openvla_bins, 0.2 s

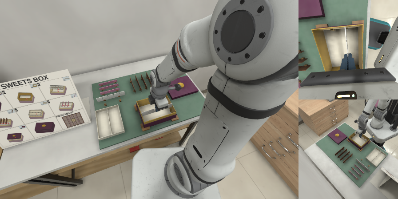R 43 48 666, 0 59 81, 34 76 -56, 1. Camera 651, 0 -59 -80

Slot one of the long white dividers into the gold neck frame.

128 134 136 128 128 128 0
